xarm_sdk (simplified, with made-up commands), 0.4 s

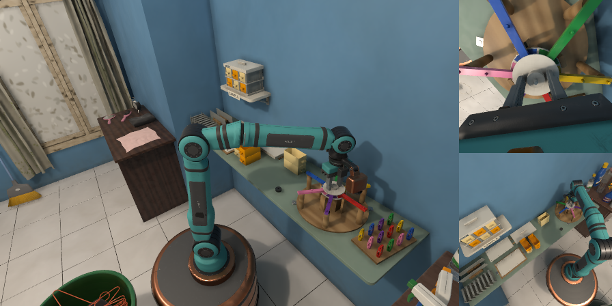R 652 90 970, 0 0 -100, 87 50 0, 41. Base. Camera 455 -783 1718, -22 81 -55, 98 19 -11
arm.set_servo_cartesian([652.2, 90.2, 970.5, -179.9, -0.1, 119.9])
arm.set_gripper_position(317)
base.move(0.0, 0.0, 0.0)

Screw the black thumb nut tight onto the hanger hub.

arm.set_servo_cartesian([649.3, 89.8, 996.5, -179.8, -0.1, 121.9])
base.move(0.1, -0.1, 0.0)
